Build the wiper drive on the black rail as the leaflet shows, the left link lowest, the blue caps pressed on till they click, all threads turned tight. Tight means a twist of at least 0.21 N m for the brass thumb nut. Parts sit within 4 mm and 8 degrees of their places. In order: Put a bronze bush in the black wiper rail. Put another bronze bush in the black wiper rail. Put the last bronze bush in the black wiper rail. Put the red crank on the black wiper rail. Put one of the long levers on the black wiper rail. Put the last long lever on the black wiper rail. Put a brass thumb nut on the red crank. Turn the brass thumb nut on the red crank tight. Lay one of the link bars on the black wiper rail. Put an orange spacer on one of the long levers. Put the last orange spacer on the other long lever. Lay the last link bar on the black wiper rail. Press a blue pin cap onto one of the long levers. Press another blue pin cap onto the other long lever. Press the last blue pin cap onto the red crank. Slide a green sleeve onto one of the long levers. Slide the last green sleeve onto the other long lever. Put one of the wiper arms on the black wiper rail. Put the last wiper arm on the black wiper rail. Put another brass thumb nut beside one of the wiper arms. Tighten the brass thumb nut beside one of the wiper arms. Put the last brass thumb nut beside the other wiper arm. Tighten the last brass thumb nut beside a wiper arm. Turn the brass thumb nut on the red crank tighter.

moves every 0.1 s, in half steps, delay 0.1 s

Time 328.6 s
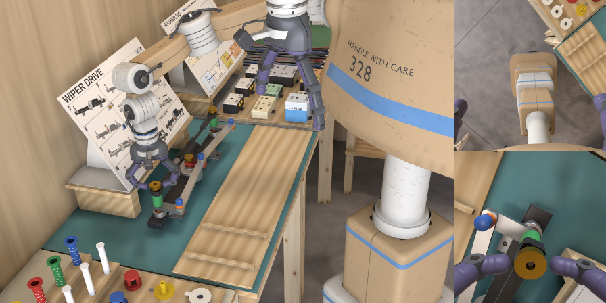C532 R442696522500600500402500480036t500473630i500526630e478606555 L519595436500600500446500584126t500575646i500426647e581525424

R504496500500382500500e494480494
R504496500500380500500
R504496498500380500500
R504496500500382500500
R504496500500380500500
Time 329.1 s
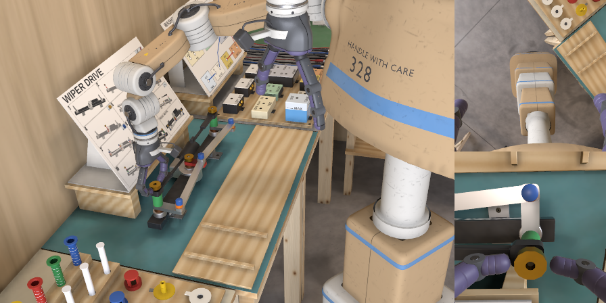C532 R442696522500600500472500404036t500473630i500526630e477601554 L519595436500600500446500584126t500575646i500426647e581525424

R504496500500382500500
R504496498500380500500
R504496498500380500500e497482488
R504496500500380500500
R504494500500380500500
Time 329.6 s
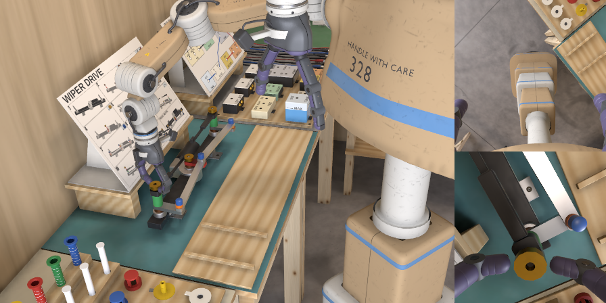C532 R442696522500600500574500432036t500473630i500526630e476597553 L519595436500600500446500584126t500575646i500426647e581525424

R504494500500382502500
R504496500500380502500
R504496500500382500500e497482484
R504496498500382500500
R504496500500382500500e498496490
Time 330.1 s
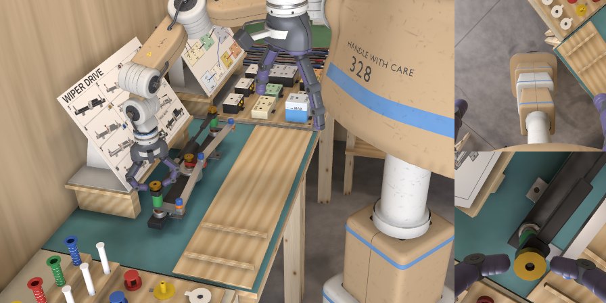C532 R442696522500600500593500536036t500473630i500526630e475593552 L519595436500600500446500584126t500575646i500426647e581525424

R504496500500382500500
R504496500500382500500e502502496
R504496500500382502500e498508498
R504498502500382500500
R502496500500380500500e500500492
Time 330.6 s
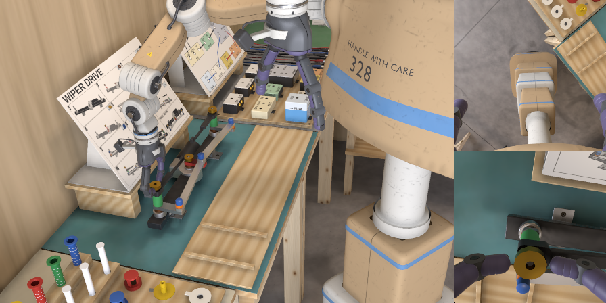C532 R442696522500600500511500599036t500473630i500526630e475592551 L519595436500600500446500584126t500575646i500426647e581525424

R502494498500386500500t500506500i500495500
R504496500500430500500
R504496498500474500500i500495500
Rt500498500i500495500
Rt500499500i500497499
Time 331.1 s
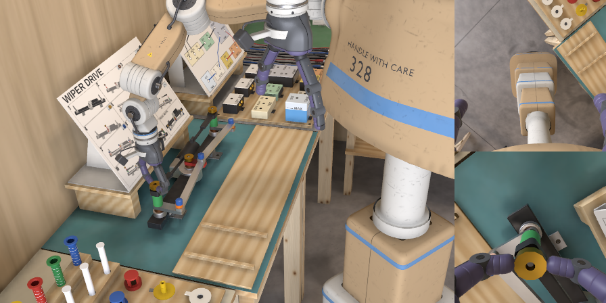C532 R442696522500600500440500580027t500478630i500522631e474590550 L519595436500600500446500584126t500575646i500426647e581525424

Rt500503498i500492496
Rt500508496i500487493
Rt500508496i500486493
Rt500509496i500485493
hold
hold
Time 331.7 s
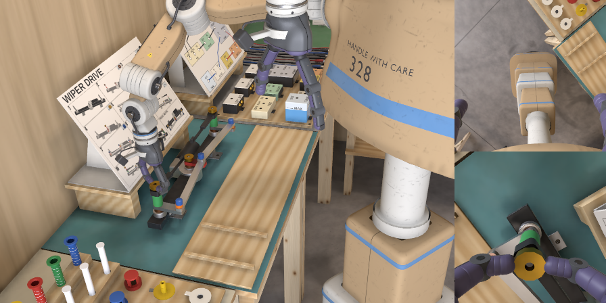C532 R442696522501600500440500580024t500479629i500520629e474590550 L519595436500600500446500584126t500575646i500426647e581525424

R504494500500548502500
R504496500500598502500
R506496500500620500500
R504496498500620500500
R504496498500622500500
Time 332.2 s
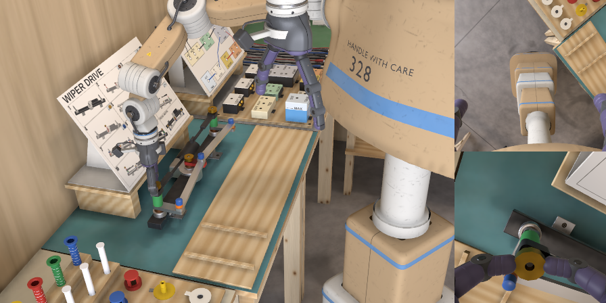C532 R442696522500600500503500600023t500479629i500519629e475593552 L519595436500600500446500584126t500575646i500426647e581525424

R504496498500620500500
R504496500500620500500
R504496500500620500500
R504496498500618500500
R504496498502620500500
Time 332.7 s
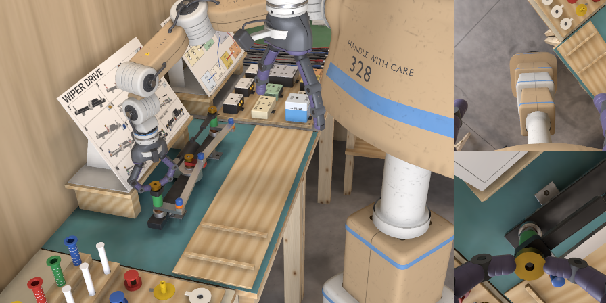C532 R442696522500600500590500543023t500480629i500519629e476598554 L519595436500600500446500584126t500575646i500426647e581525424

R504496500502620500500
R504496500500622500500
R504496500500620500500
R504496500500620500500
R504496500500618500500
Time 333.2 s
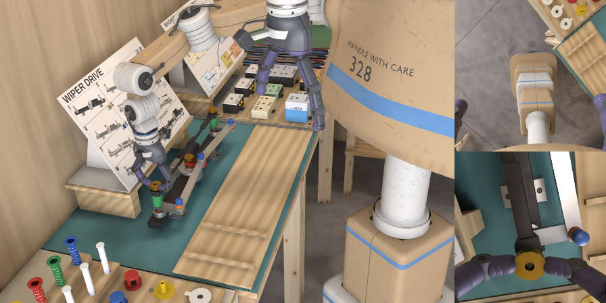C532 R442696522500600500578500438023t500480629i500519629e477603555 L519595436500600500446500584126t500575646i500426647e581525424

R504496500500618500500
R504496500500620500500e500508492
R504496500500620500500
R504496500500622500500
R504496500500620500500e500504492
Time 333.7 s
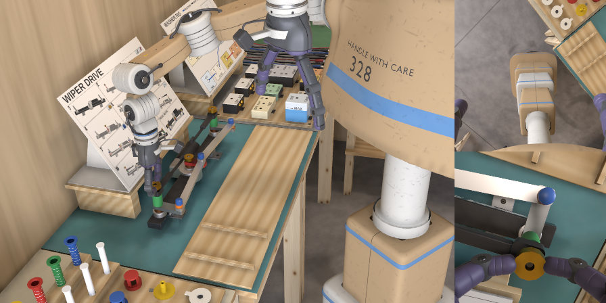C532 R442696522500600500480500402023t500480629i500519629e478606555 L519595436500600500446500584126t500575646i500426647e581525424

R504496500500618500500e498496494
R506496500500620500500
R506496500500620500500e500500496
R506496500500618500500e498496494
R506496500500622500500
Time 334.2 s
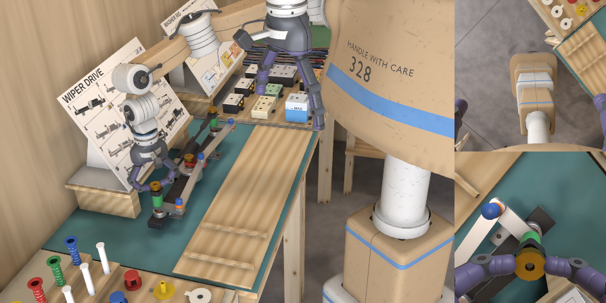C532 R442696522500600500404500472023t500480629i500519629e478607555 L519595436500600500446500584126t500575646i500426647e581525424

R506496500500612500500t500506498i500489496
R506496500500572500500t500502499i500496499
R506496500500530502500t500499500i500501500
Rt500497500i500503500
R504496500500500500500t500495500i500504499
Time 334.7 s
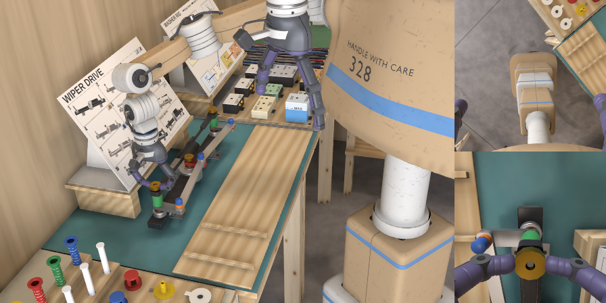C532 R442696522500600500407500537026t500479629i500521630e479608555 L519595436500600500446500584126t500575646i500426647e581525424

hold
Rt500498500i500502500
R504496500500492500500i500502501
R504496500500450500500t500500501e494488492
R504496500500406500500
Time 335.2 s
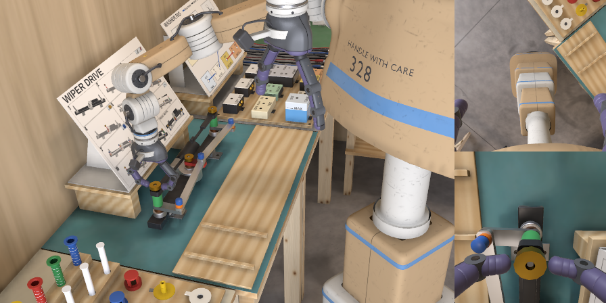C532 R442696522501600500405501531034t500474629i500524630e479608555 L519595436500600500446500584126t500575646i500426647e581525424

R504494498500384502500
R504496498500380500500
R504496500500380500500
R504496500500382500500
R504496500500382500500e494482492
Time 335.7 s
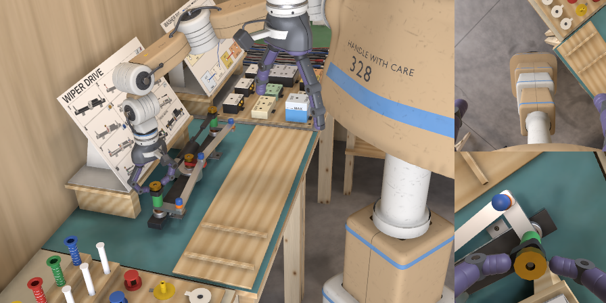C532 R442696522500600500427500432034t500474630i500525630e477604555 L519595436500600500446500584126t500575646i500426647e581525424

R504496498500382500500
R504494498500380500500
R504496500500382500500
R504496500500380500500
R504496500500382500500
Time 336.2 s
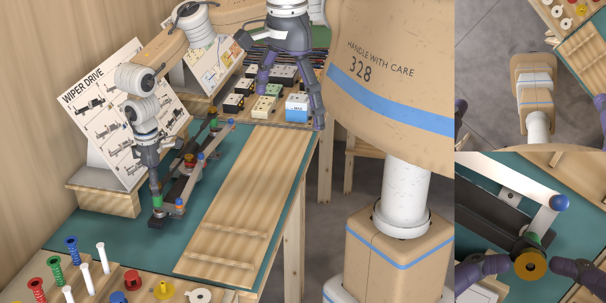C532 R442696522500600500527500404034t500474630i500525630e476600554 L519595436500600500446500584126t500575646i500426647e581525424

R504496500500380500500e495480486
R504496498500380500500
R504494498500380502500
R504496500500380502500
R504496502500380500500
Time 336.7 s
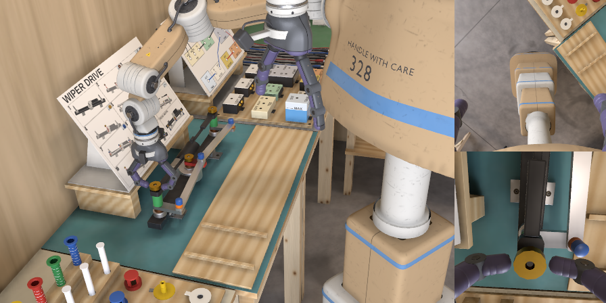C532 R442696522500600500598500480034t500474630i500525630e475595553 L519595436500600500446500584126t500575646i500426647e581525424

R504496500500378500500
R504496498500382500500
R504496498500382500500e499494488
R504496500500382502500e498500496
R504496500500380502500e498502496
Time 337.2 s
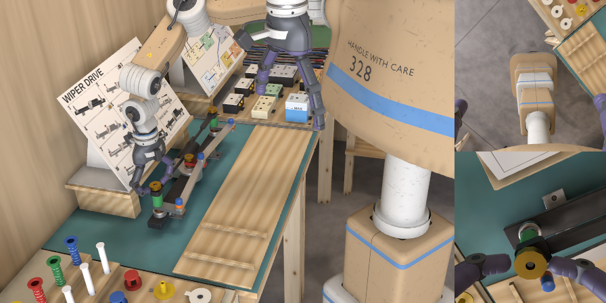C532 R442696522500600500561500579034t500474630i500525630e475592551 L519595436500600500446500584126t500575646i500426647e581525424

R504496500500382500500e500504494
R504496500500382500500e498508494
R504496500500380500500
R502496500500388500500t500506500i500495500
R502496498500430500500
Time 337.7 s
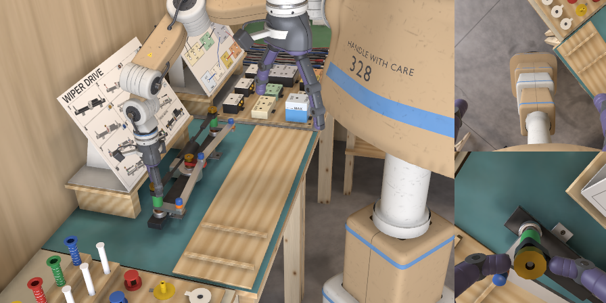C532 R442696522500600500458500591034t500474630i500525630e475591551 L519595436500600500446500584126t500575646i500426647e581525424

R504496500500472500500i500495500
Rt500498500i500499500
Rt500501498i500494497
Rt500506496i500488494
Rt500509495i500485493
